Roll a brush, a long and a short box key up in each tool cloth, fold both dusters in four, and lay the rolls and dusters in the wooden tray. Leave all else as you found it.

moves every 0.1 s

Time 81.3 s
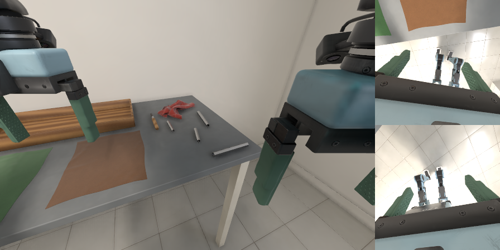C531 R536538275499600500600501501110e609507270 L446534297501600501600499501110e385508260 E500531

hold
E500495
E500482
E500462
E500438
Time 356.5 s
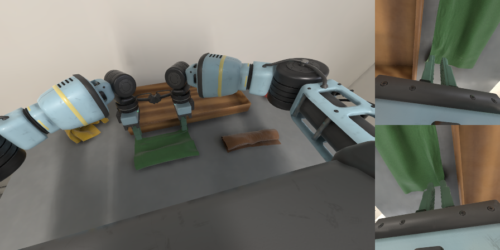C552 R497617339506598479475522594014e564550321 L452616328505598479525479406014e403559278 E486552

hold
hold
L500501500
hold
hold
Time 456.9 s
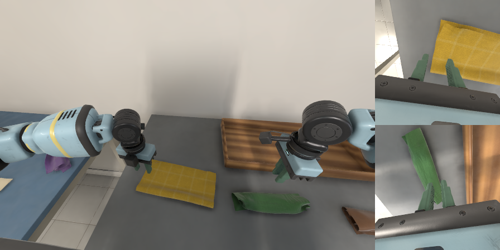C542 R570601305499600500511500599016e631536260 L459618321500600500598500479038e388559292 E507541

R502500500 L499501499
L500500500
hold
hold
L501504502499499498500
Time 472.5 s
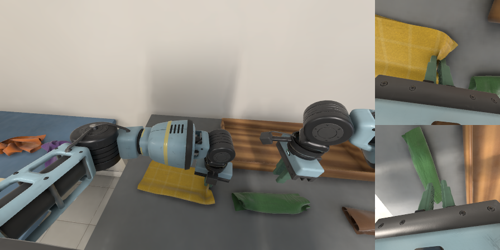C542 R570601305500600500511500599016e631536259 L519627313495600501597505478006e445567307 E507541

hold
L500504500499500500497
L500504500499500500505
L499504500500500500505
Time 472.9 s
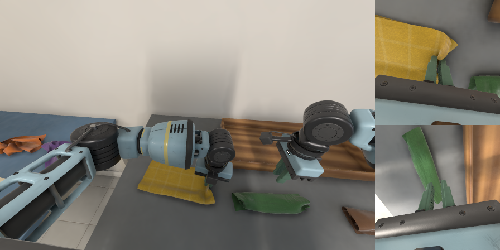C542 R570601305500600500511500599016e631536259 L519627313495600501597505478005e446567307 E507541

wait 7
L499505500
hold
L499504500
hold
hold
hold
L498497501499500499500
L495492501499500498500
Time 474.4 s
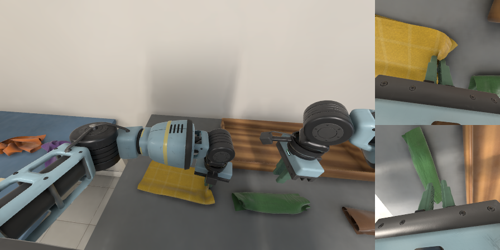C542 R570601305500600500511500599016e631536259 L519627313496600501597504478005e445567307 E507541

L492485502499500497500
L491479502499499496500
L489477502498499496500
L487478503498500496500
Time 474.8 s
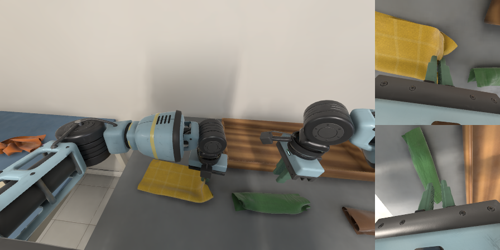C542 R570601305500600500511500599016e631536259 L515619314502600499598498479005e438565308 E507541

L484480504499500495500
L481483504499500495500
L480485504498500495500
L479487505498500495500
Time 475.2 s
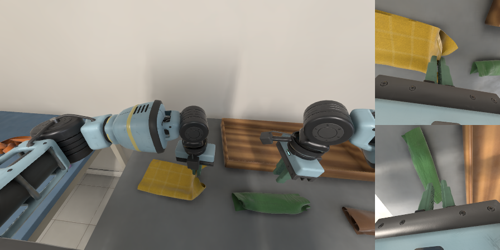C542 R570601305500600500511500599016e631536259 L507611316509600498597491479005e426562307 E507541

L478490505499500495500e470496495
L477493505499500495500e469496494
L475495505498500495500
L475498505498500495500
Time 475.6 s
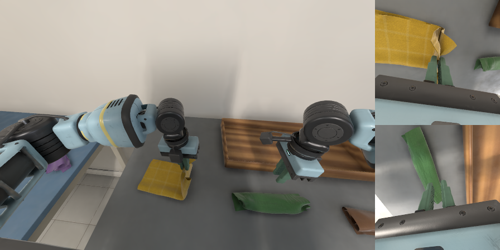C542 R570601305499600500511501599016e631536259 L496607318517598496596483479005e413561305 E507541

L475500506499500495500
L475502506499500495500
L476505506498500495500
L477507505499500496500
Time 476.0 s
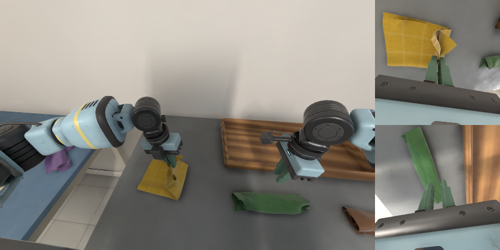C542 R570601305499600500511500599016e631536259 L486608320524597494595475479005e400563299 E507541

L477510505499500496500
L478512505499500495500
L479514505498500494500
L480515505499500494500
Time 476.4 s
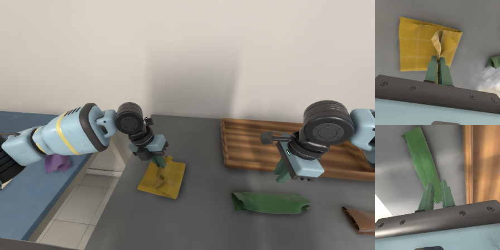C542 R570601305499600500511500599016e631536259 L476613322532595492592468480005e390566292 E507541

L481516504499500494500
L484517503498500494500
L488515503499500495500
L491511502499499496500
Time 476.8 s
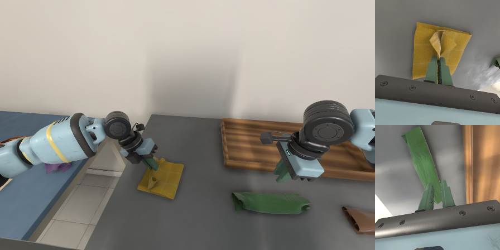C542 R570601305500600500511500599016e631536259 L469620324540591491589459480005e384569286 E507541

L495506501
hold
hold
L501500500
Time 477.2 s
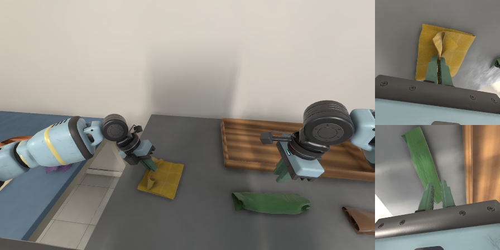C542 R570601305500600500511500599016e631536259 L467621324541591491589458481005e382570284 E507541

hold
hold
hold
L500500500500501497500e497498498
L500501499499501493500e494499495
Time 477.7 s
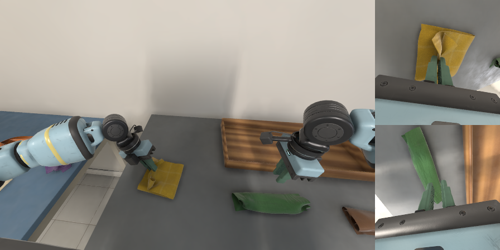C542 R570601305500600500511500599016e631536259 L467621324543590490588456481005e382570284 E507541

L499502499497500490500
L499502499497500487500
L499501500497500485500
L499502500497499486500
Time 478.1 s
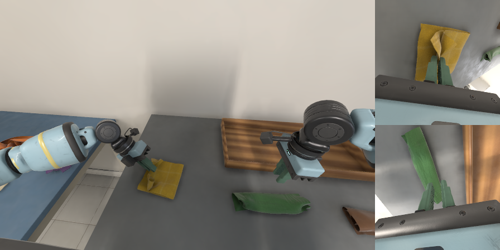C542 R570601305500600500511500599016e631536259 L467622323558580487578440482005e378572279 E507541

L499502500498499489500
L499501500498500492500
L499500500499500495500
hold
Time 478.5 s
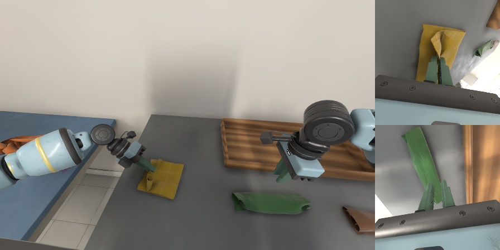C542 R570601305500600500511500599016e631536259 L467622323568572485570430484005e377574276 E507541

L500500500500500500500
hold
L501500500500500500515
hold
hold
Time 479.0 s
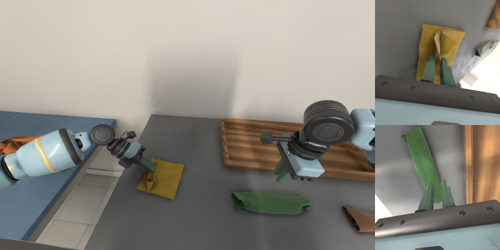C542 R570601305500600500511500599016e631536259 L467622323568572485570430484019e377574276 E507541

hold
hold
hold
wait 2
L495500501
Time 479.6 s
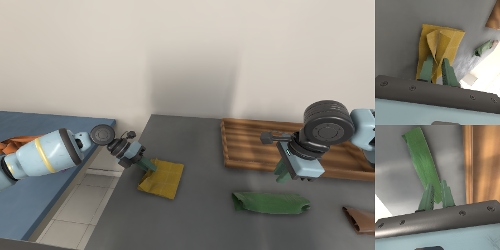C542 R570601305500600500511500599016e631536259 L467622323568572485570430484020e377574276 E507541

L490500502
L485499503500500501500
L482498503
L481496504500500503500
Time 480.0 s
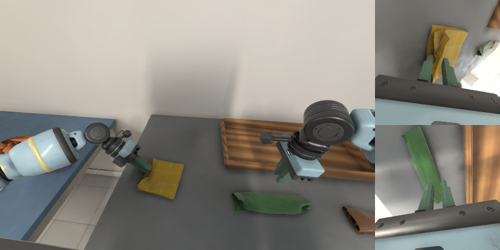C542 R570601305500600500511500599016e631536259 L461622324568572485571431484020e375573274 E507541

L481495504501500506500
L483491504502500509500
L485488502503500512500
L490486500503500514500
